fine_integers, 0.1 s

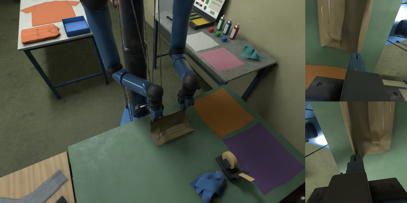R 405 -87 247, 0 0 -100, 100 1 0, 2. L 406 103 245, 0 0 -100, -100 -1 0, 2. Base. Camera 834 -309 1007, -56 27 -78, 42 91 2
40520,-8714,24749,22091,22332,106,208,40554,10343,24488,22289,-22125,17,174,0,0,0

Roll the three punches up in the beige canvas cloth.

42445,-8714,25859,22196,22251,-87,479,42368,10389,25540,22275,-22106,-60,0,1,-9,-2
